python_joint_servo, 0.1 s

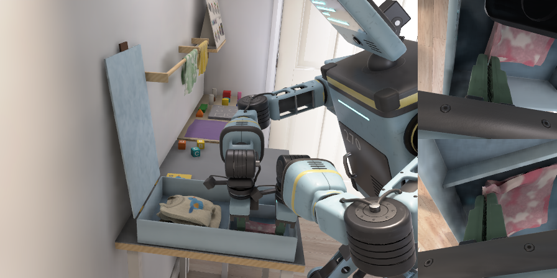R joints 102 -6 -92 70 -97 93 92, 455 80 55, -10 -11 -99, -26 -96 13, 2. L joints 101 39 -97 128 -109 76 -105, 358 106 53, 2 -14 -99, -26 -96 13, 3. Torso joints 430. Base. Camera 662 879 648, -13 -92 -38, -99 12 4
right.servo_j([1.775, -0.104, -1.604, 1.220, -1.694, 1.621, 1.605])
right.gripper.move(0.002)
left.servo_j([1.761, 0.686, -1.690, 2.233, -1.900, 1.332, -1.832])
left.gripper.move(0.003)
torso.move(0.430)
base.move(0.000, 0.000, 0.000)

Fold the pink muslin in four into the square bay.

right.servo_j([1.755, -0.117, -1.621, 1.190, -1.707, 1.604, 1.592])
right.gripper.move(0.000)
left.servo_j([1.733, 0.691, -1.705, 2.217, -1.934, 1.308, -1.843])
left.gripper.move(0.005)
